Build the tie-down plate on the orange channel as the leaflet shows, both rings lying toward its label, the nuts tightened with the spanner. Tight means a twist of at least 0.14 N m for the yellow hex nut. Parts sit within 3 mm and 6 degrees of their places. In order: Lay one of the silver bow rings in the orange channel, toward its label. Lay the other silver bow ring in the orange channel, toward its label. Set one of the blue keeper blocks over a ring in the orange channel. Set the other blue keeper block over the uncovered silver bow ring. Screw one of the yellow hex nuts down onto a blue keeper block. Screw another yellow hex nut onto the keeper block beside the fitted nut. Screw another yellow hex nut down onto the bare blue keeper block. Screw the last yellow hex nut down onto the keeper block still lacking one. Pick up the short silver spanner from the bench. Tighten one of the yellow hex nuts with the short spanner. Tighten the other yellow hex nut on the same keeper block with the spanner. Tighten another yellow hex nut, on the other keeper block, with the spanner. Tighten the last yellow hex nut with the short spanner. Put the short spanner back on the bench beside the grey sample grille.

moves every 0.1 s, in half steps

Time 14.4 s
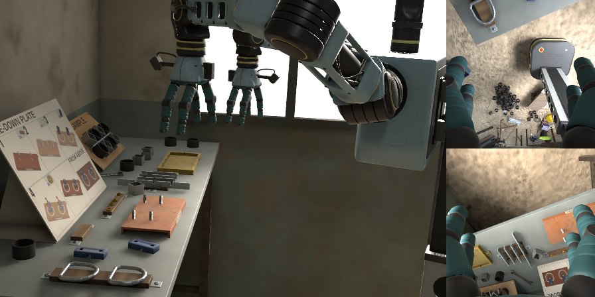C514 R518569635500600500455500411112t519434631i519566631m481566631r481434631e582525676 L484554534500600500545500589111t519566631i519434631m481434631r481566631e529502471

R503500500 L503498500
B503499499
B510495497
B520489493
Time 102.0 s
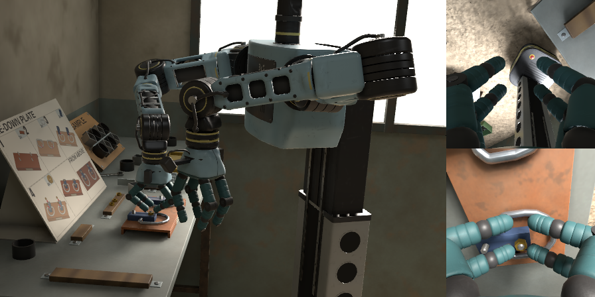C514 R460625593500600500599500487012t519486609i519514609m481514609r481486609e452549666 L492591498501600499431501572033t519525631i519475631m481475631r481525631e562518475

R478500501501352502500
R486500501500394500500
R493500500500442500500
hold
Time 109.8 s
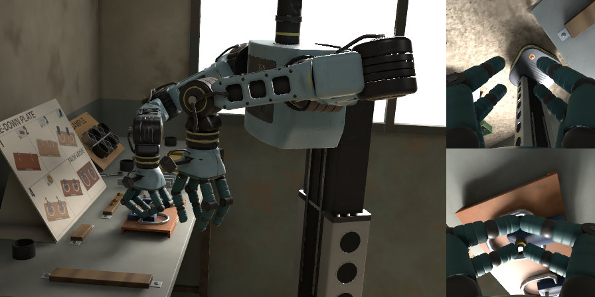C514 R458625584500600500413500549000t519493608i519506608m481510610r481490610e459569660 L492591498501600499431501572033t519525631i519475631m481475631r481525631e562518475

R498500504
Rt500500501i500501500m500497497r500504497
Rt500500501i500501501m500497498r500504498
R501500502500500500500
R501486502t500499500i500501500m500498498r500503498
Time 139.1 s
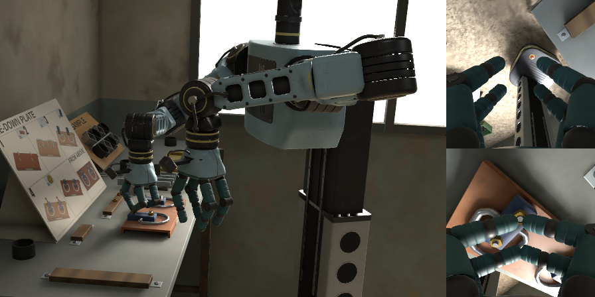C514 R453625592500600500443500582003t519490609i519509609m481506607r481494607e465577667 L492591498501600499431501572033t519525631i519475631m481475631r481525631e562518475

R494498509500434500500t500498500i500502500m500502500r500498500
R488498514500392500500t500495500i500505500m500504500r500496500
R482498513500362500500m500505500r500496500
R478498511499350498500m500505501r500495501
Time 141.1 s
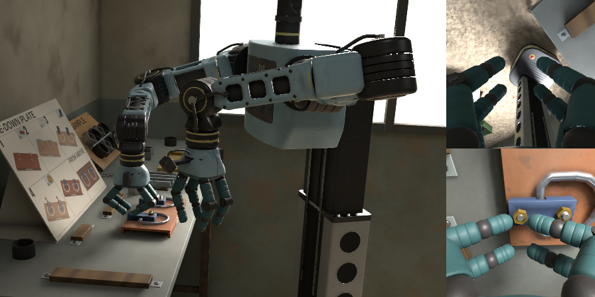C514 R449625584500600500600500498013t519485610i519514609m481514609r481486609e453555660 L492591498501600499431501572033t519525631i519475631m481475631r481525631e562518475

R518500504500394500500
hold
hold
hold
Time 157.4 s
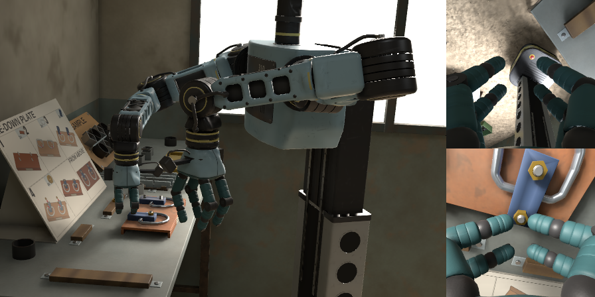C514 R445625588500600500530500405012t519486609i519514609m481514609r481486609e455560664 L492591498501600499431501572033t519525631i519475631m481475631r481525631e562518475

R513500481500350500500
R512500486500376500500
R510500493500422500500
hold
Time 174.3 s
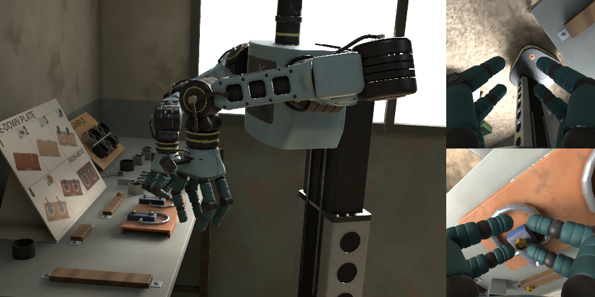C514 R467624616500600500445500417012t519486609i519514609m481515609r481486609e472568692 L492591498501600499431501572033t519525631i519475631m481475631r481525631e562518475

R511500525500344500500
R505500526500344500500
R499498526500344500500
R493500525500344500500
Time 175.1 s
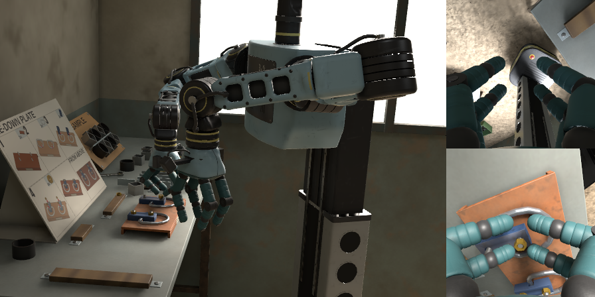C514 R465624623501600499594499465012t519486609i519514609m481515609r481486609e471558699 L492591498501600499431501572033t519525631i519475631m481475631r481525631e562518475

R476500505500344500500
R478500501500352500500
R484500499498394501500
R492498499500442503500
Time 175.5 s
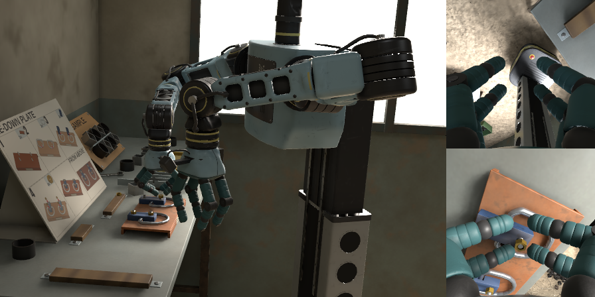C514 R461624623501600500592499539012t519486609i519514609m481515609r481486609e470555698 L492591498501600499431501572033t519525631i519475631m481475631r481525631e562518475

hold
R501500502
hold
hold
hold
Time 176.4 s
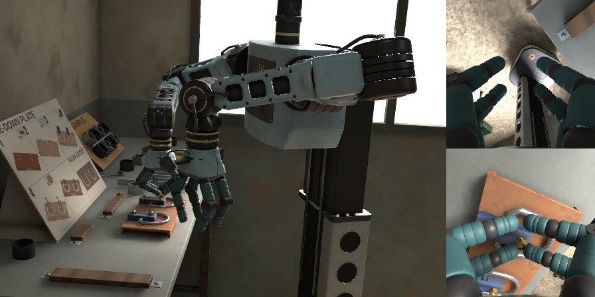C514 R462624623500600500598500522003t519491609i519510609m481510609r481490610e470556698 L492591498501600499431501572033t519525631i519475631m481475631r481525631e562518475

R523500501500638500500i500495501m500495500r500500499e506512501
R525500497500650500500t500505501m500500499e504514499
R524500492500654500500t500500499i500500499m500498498r500503498
R521500487499656498500i500499498m500497497r500504498
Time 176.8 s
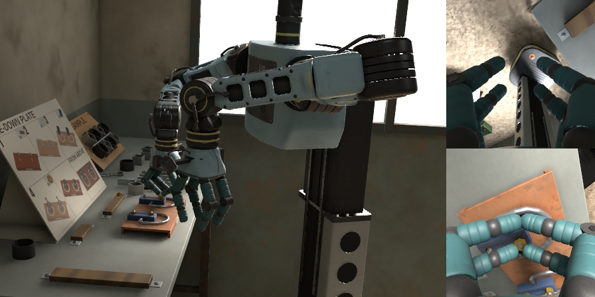C514 R466624623500600500581500441000t519494609i519507610m481510610r481490609e471558698 L492591498501600499431501572033t519525631i519475631m481475631r481525631e562518475

R517500483500656497500
R513502481499656498500t500501499i500498498m500495497r500505498
R508502477500656500500t500503498i500496496m500493495r500507495
R502502476500656500500i500495496m500492494r500508495
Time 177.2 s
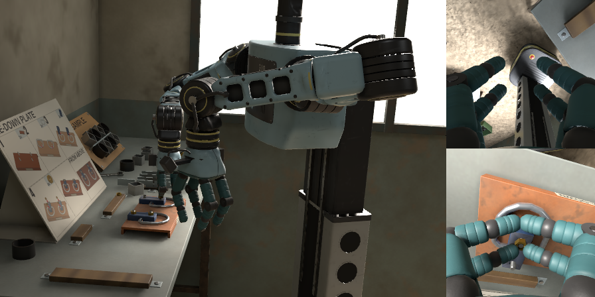C514 R468624619500600500505500400000t519494608i519506608m481510610r481490609e472563696 L492591498501600499431501572033t519525631i519475631m481475631r481525631e562518475

R496502478500656500500t500499500i500500499m500496498r500504498e499530476
R492502479499656498500t500499500
R487500482500656500500t500501500i500499500m500499500
R484500485500656500500t500501500i500499500r500501500
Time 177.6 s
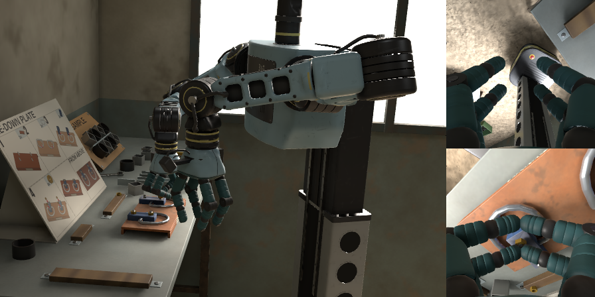C514 R466624615501600500425501434000t519493608i519507608m481507608r481494608e472569692 L492591498501600499431501572033t519525631i519475631m481475631r481525631e562518475

R480500490500656500500t500503499i500497498m500497498r500503498
R479500495498656501500t500501500i500499500m500499500r500501500
R477500502501656502500e514522495
R478500507501656502500i500499500m500499500r500501500
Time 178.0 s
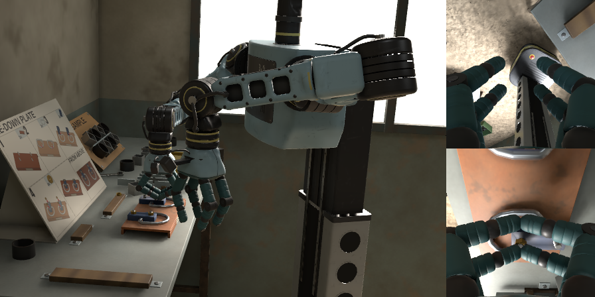C514 R462624614501600500402501518000t519494608i519507608m481507608r481494608e474573690 L492591498501600499431501572033t519525631i519475631m481475631r481525631e562518475

R481500511501654502500i500498499m500498499
R483500515501646502500m500498499
R488500511498606501500
hold
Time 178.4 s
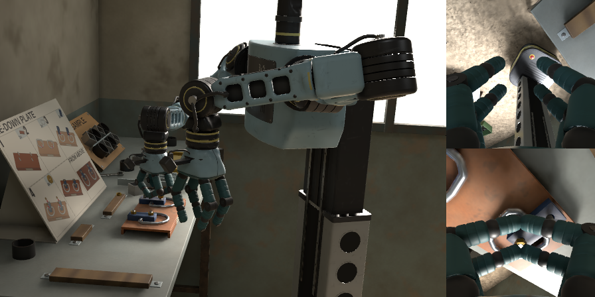C514 R459624616501600500441501580000t519494608i519507608m481507608r481494608e478577690 L492591498501600499431501572033t519525631i519475631m481475631r481525631e562518475

hold
R501500502
hold
R501500502501500502500
hold
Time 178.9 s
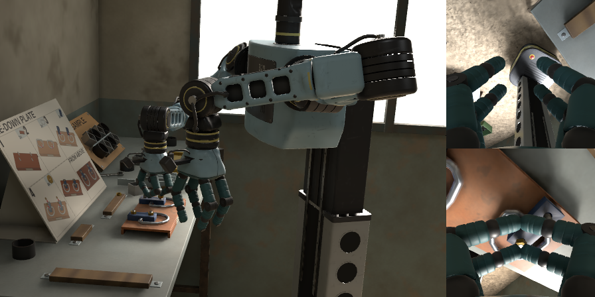C514 R459624616500600500445500583000t519494608i519507608m481507608r481494608e478577690 L492591498501600499431501572033t519525631i519475631m481475631r481525631e562518475

hold
R501500502500500500500
R503500500500494500500i500499499m500499499
R503500500500486500500t500497500i500502500m500503500r500497500
R508498497500456500500t500493501i500506501m500506501r500493501
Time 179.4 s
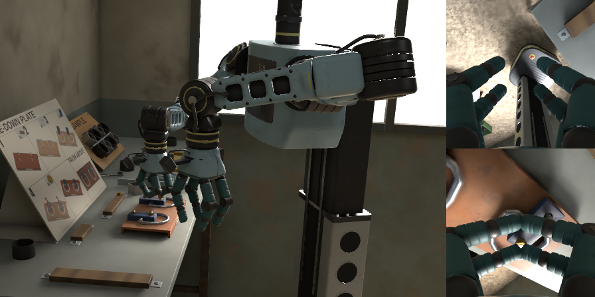C514 R459624616500600500442500582000t519493609i519507608m481507608r481493608e478577690 L492591498501600499431501572033t519525631i519475631m481475631r481525631e562518475

R512498493500412500500t500493501i500507501m500507501r500492501
R517498490500374500500m500506501
R521500492499354498500e476474501
R525500497499348498500e476470505
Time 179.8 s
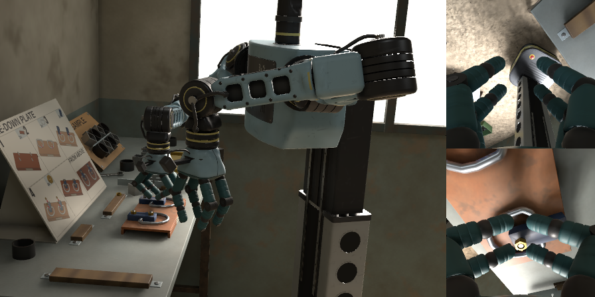C514 R462624614500600500406500534011t519486610i519514609m481514609r481486609e475575689 L492591498501600499431501572033t519525631i519475631m481475631r481525631e562518475

R526500501499346498500
R525498507499344498500
R524498512499344498500
R520498517500344500500
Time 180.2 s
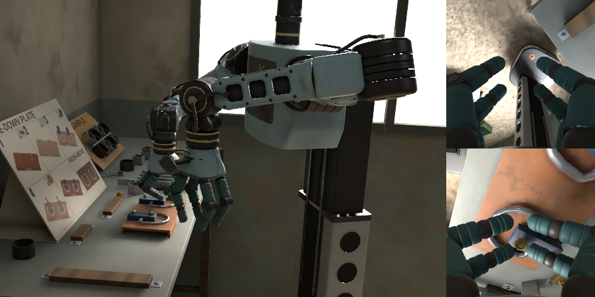C514 R466624615500600500414500448012t519486610i519514610m481515609r481485609e472570691 L492591498501600499431501572033t519525631i519475631m481475631r481525631e562518475

R517500520500346500500
R514500522500346500500
R508500524499344498500
R502500526499344498500
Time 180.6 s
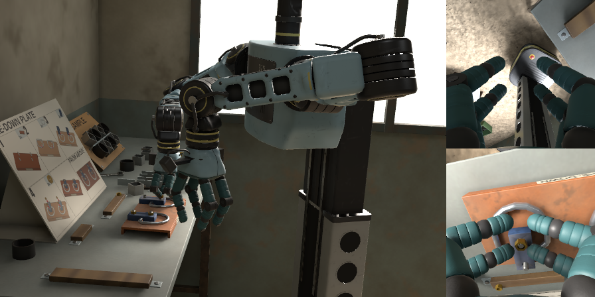C514 R468624618500600500486500401012t519486610i519514610m481515609r481485609e472565695 L492591498501600499431501572033t519525631i519475631m481475631r481525631e562518475

R496498525500344500500e495462521
R492500523500344500500
R487500522500344500500
R483500517500344500500
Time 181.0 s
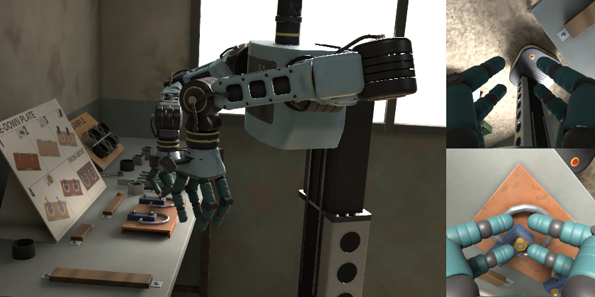C514 R467624622500600500569500428012t519486610i519514610m481515609r481485609e471559698 L492591498501600499431501572033t519525631i519475631m481475631r481525631e562518475

R479498513500346500500
R479500508500346500500
R477500502500344500500
R482500499498370501500
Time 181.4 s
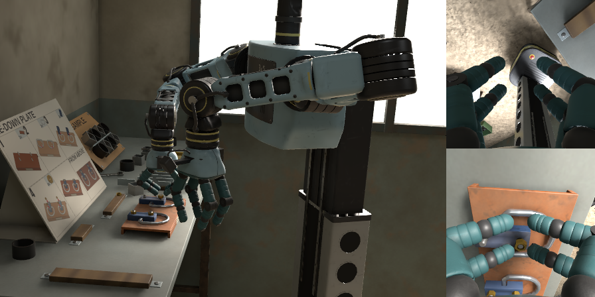C514 R463624623501600500600499497012t519486610i519514610m481515609r481485609e470556698 L492591498501600499431501572033t519525631i519475631m481475631r481525631e562518475

R489500498498418501500
hold
hold
hold
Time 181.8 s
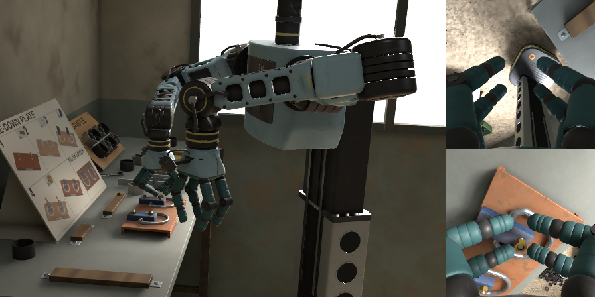C514 R461625623501600500590500543012t519486610i519514610m481515609r481485609e470555698 L492591498501600499431501572033t519525631i519475631m481475631r481525631e562518475

hold
R502500503501510502500t500506500i500495500m500495500r500505500
R505498504501526502500
R512498503501566502500i500495500m500495500r500505500e501500502
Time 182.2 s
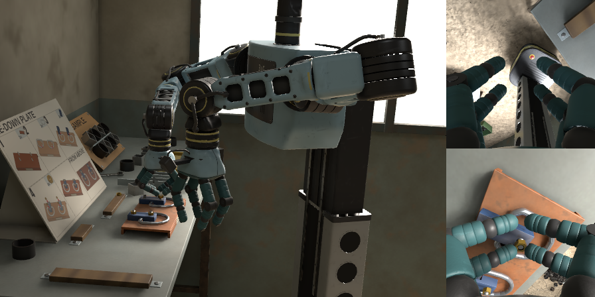C514 R462624623500600500594500535003t519491610i519510610m481511609r481489609e470556698 L492591498501600499431501572033t519525631i519475631m481475631r481525631e562518475

R518498504500608500500t500506500i500494500m500495500r500505500
R523500501500638500500i500495500m500497500r500501500
R525500497500650500500t500501499i500499499m500498498r500502498
R524500492500654500500t500500498i500499497m500497497r500503497
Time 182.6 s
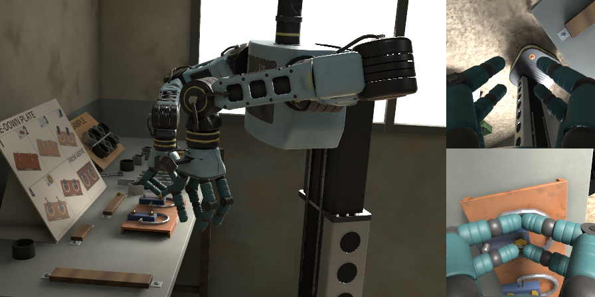C514 R465624623500600500592500461000t519494610i519508610m481510610r481490610e471557699 L492591498501600499431501572033t519525631i519475631m481475631r481525631e562518475

R521500487500656500500
R517500483500656500500t500501498i500498497m500496497r500503497
R513500481500656500500t500500499i500499499m500497498r500503498
R508500477500656500500r500502499e497528480
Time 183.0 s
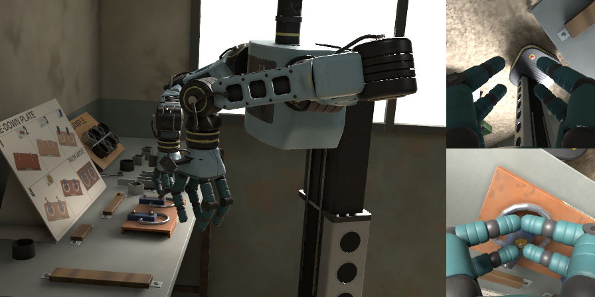C514 R468624620500600501527501404000t519494608i519507608m481510610r481491609e472562696 L492591498501600499431501572033t519525631i519475631m481475631r481525631e562518475

R503500478500656500500r500502499
R498500477498656501500
R492500479498656501500
R487500482498656501500t500502499i500497498m500495497r500503498
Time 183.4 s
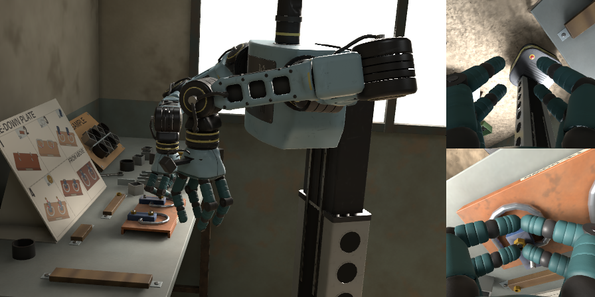C514 R467624616500600501441501419000t519493608i519507608m481509609r481492608e472567692 L492591498501600499431501572033t519525631i519475631m481475631r481525631e562518475

R483500487498656501500t500503498i500495497m500494496r500504497
R481500494498656501500t500502499i500497498m500496497r500502498e511526487
R479500495498656501500t500501500i500499500m500499500r500500501e510524490
R477500499498656501500r500500501
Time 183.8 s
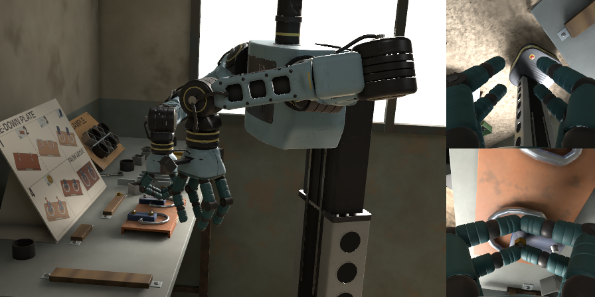C514 R463625614500600500400500495000t519494608i519507608m481507608r481493607e473572690 L492591498501600499431501572033t519525631i519475631m481475631r481525631e562518475

R478500504500656500500
R478500511501656502500
R482500516501648502500
R488500514501606502500
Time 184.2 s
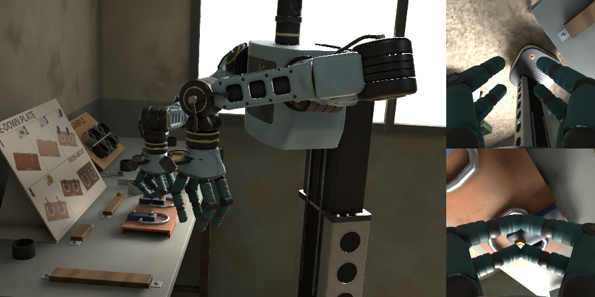C514 R460625616500600500432500573000t519494608i519507608m481507608r481493608e477576690 L492591498501600499431501572033t519525631i519475631m481475631r481525631e562518475

hold
hold
hold
hold
R503500500498500501500
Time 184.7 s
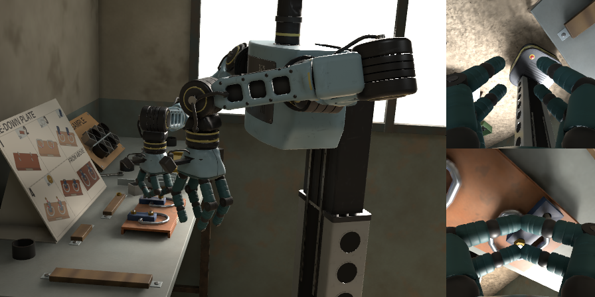C514 R459625616500600500444500583000t519494608i519507608m481507608r481493608e478578690 L492591498501600499431501572033t519525631i519475631m481475631r481525631e562518475

hold
hold
R501500502
R501500502500496500500m500500499
R503498500500486500500t500497500i500502500m500503500r500497500
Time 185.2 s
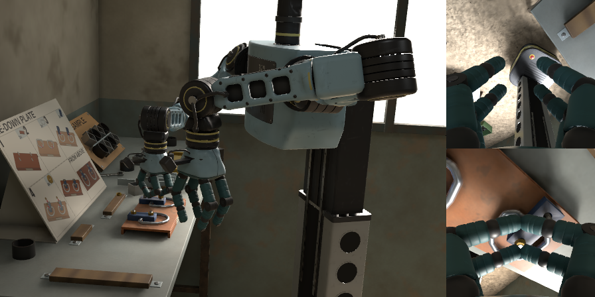C514 R459625616500600500444500583000t519494608i519507608m481507608r481493608e478578690 L492591498501600499431501572033t519525631i519475631m481475631r481525631e562518475

R506498495500456500500t500493501i500506501m500506501r500494501
R511498492500412500500t500492501i500507501m500507501r500493501e480482497
R517500490500374500500e476476498
R521500492500354500500
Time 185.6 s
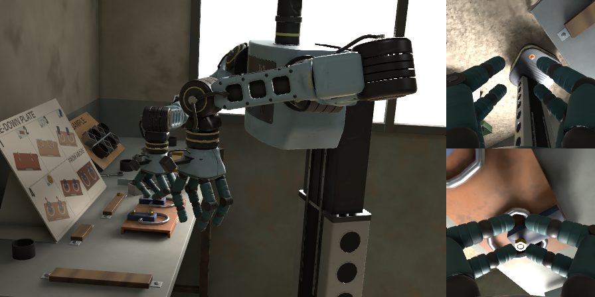C514 R461624615500600500416500554010t519486609i519513609m481513609r481487609e476576690 L492591498501600499431501572033t519525631i519475631m481475631r481525631e562518475

R525500497500348500500
R526498501499346498500
R526498508499344498500
R524498512499344498500
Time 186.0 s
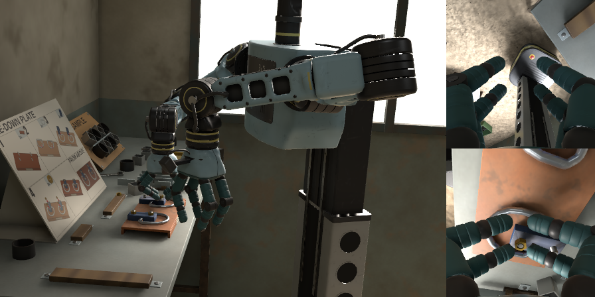C514 R465624614500600500405500469013t519485610i519514609m481514609r481486609e473571691 L492591498501600499431501572033t519525631i519475631m481475631r481525631e562518475

R522500516500344500500
R517500520500344500500e490464517
R512500523502344499500
R508498524502346499500
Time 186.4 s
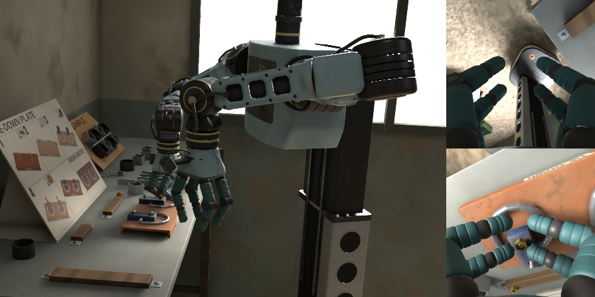C514 R467624617499600500465500406013t519485610i519514609m481514609r481486609e472566694 L492591498501600499431501572033t519525631i519475631m481475631r481525631e562518475

R502498526502346499500
R497500527500344500500
R492500523500344500500
R487500522500344500500
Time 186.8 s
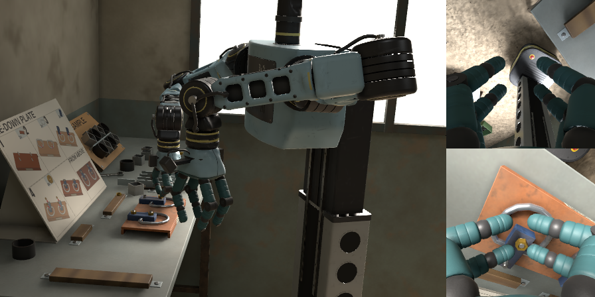C514 R467624621500600500551500414013t519485610i519514609m481514609r481486609e472561697 L492591498501600499431501572033t519525631i519475631m481475631r481525631e562518475

R483498517502344499500
R479500513502344499500
R478500507500344500500e487474499
R477500502500344500500
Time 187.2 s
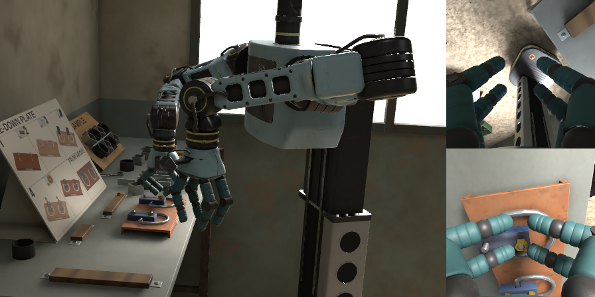C514 R464625623500600500599500487013t519485610i519514609m481514609r481486609e471557698 L492591498501600499431501572033t519525631i519475631m481475631r481525631e562518475

R480500500500372500500
R489500498500420500500
hold
hold
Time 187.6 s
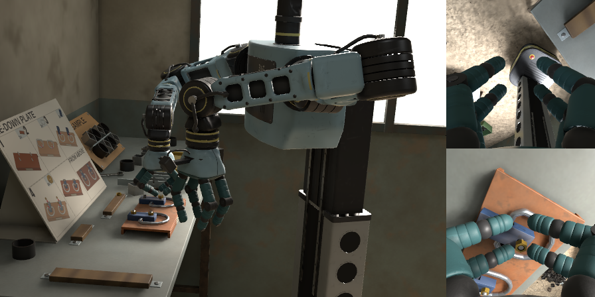C514 R461625623500600500591499542013t519485610i519514609m481514609r481486609e469555698 L492591498501600499431501572033t519525631i519475631m481475631r481525631e562518475

hold
hold
R502498503498508501500t500505500i500495500m500495500r500505500
R505498504498526501500
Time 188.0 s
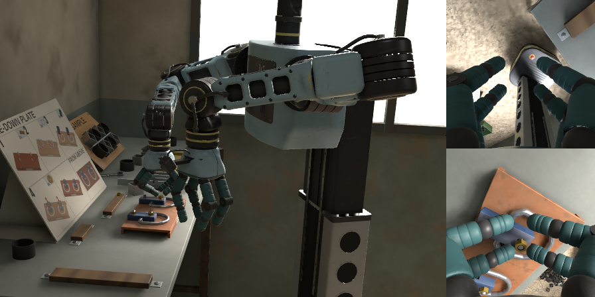C514 R461625623500600500591500541009t519488610i519512609m481513609r481487609e469555698 L492591498501600499431501572033t519525631i519475631m481475631r481525631e562518475

R512498506500566500500t500505500i500495500m500495500r500505500
R519500506500608500500t500505500i500495500m500495500r500505500
R524500502500638500500t500505500i500495500m500495500r500505500
R525500497500650500500t500501499i500499499m500498499r500501499
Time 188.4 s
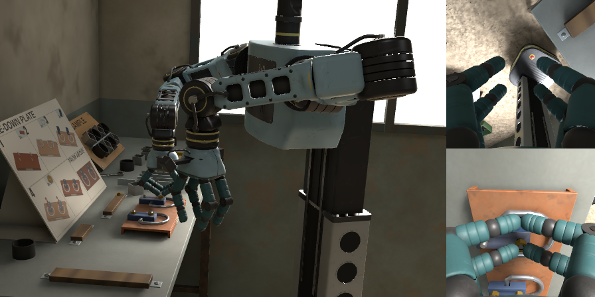C514 R464624624500600500598500482000t519493610i519507610m481510611r481490610e471556699 L492591498501600499431501572033t519525631i519475631m481475631r481525631e562518475

R524500492500654500500t500501497i500498497m500496496r500504496
R521502487500656500500t500500498i500499497m500497496r500503496
R517500483500656500500t500501498i500497497m500495496r500505496
R512500479500656500500r500504497e496526481
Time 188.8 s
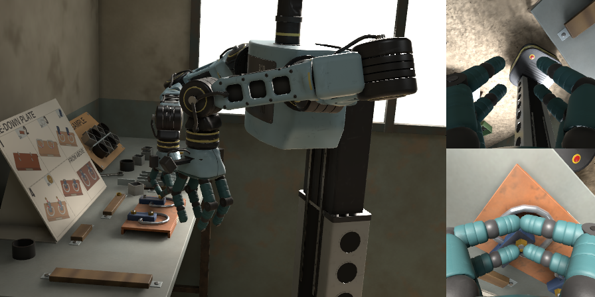C514 R467625621499600500548501412000t519493608i519507607m481510610r481491609e472561697 L492591498501600499431501572033t519525631i519475631m481475631r481525631e562518475

R508500477500656500500t500499500i500499500m500497498r500502499
R503500478499656498500i500500501
R496500478497656500500
R492500479498656501500t500501500i500499499m500496497r500503498
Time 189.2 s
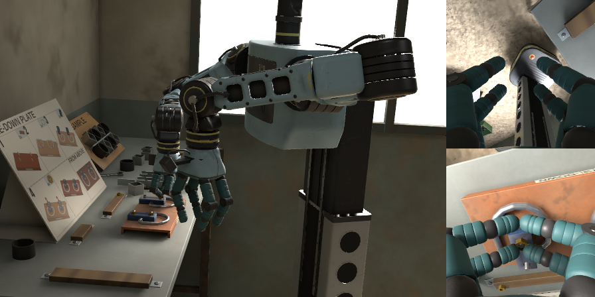C514 R467625617500600500461500408000t519492608i519507608m481510610r481491609e472566694 L492591498501600499431501572033t519525631i519475631m481475631r481525631e562518475

R487500482498656501500t500503498i500497497m500493495r500505496
R482500486498656501500i500496497m500493495r500506496
R480500490498656501500e509526486
R476500495498656501500t500499501i500501501m500497498r500502499e510524490
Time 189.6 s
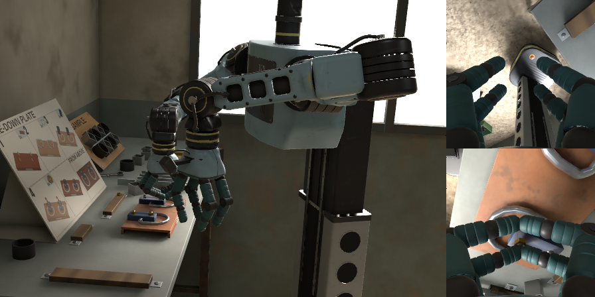C514 R465625615500600500407500463000t519493607i519506607m481507607r481494607e473571691 L492591498501600499431501572033t519525631i519475631m481475631r481525631e562518475

R478500501498656501500t500500501i500500501r500500501e514522495
R479500505498654501500
R481500511500654500500m500499500
R482500516500646500500t500502499i500497498m500497499r500503499
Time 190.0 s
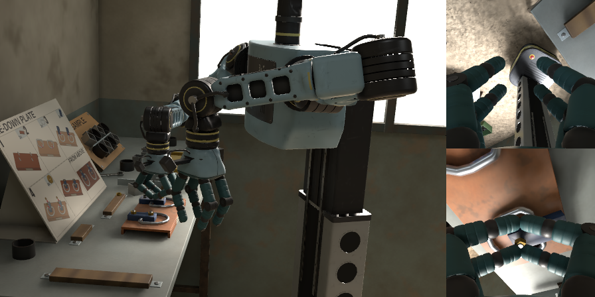C514 R461625615500600500419500558000t519493608i519507608m481507608r481493608e476575690 L492591498501600499431501572033t519525631i519475631m481475631r481525631e562518475

R487500512500606500500t500504498i500495496m500495497r500505497
R494500509501558502500t500503499i500497498m500497498r500503498
R500500503t500501500i500499500m500499500r500501500
hold
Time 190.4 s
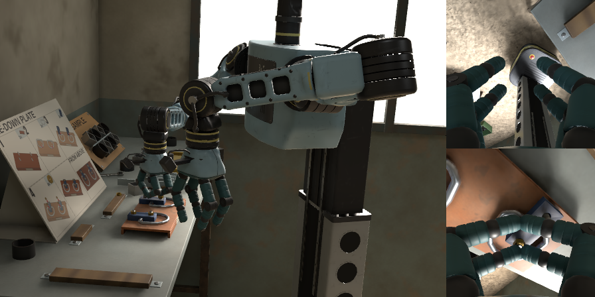C514 R459625616500600500444500583000t519494608i519506608m481507608r481494608e478577690 L492591498501600499431501572033t519525631i519475631m481475631r481525631e562518475

hold
Ri500498499
R503500500498494501500i500499499r500500499
R503498500498486501500t500497500i500503500m500503500r500496500
R508498497500456500500t500493500i500507500m500507501r500493501
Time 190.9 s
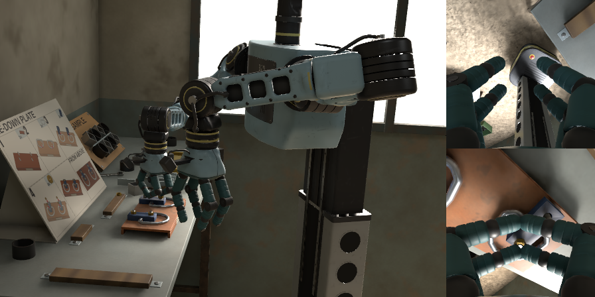C514 R459625616500600500442500581000t519493609i519507609m481507608r481493608e478577690 L492591498501600499431501572033t519525631i519475631m481475631r481525631e562518475

R511498492500412500500t500493500i500507500m500507501r500493501
R517500490500376500500e478478497
R521500492500354500500e476472501
R525500497500348500500
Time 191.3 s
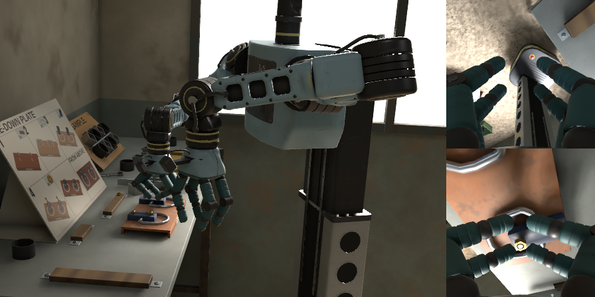C514 R462625615499600500406499534011t519486609i519514609m481514609r481486609e475574690 L492591498501600499431501572033t519525631i519475631m481475631r481525631e562518475

R526498501500344500500r500499500
R525498507499344498500
R524498512500344497500
R520500517502346499500
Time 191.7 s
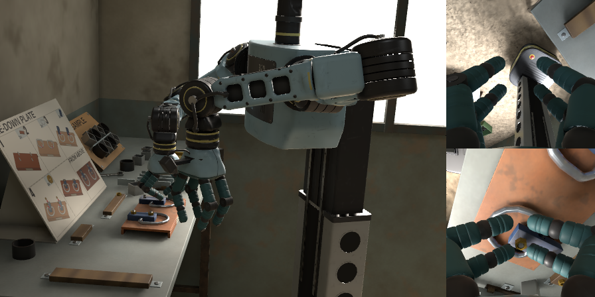C514 R466624615499600500415499448012t519486609i519514609m481514609r481486609e473570691 L492591498501600499431501572033t519525631i519475631m481475631r481525631e562518475

R517500520502346499500
R512500523500344500500
R508500524500344500500
R502500526502344499500e494462522
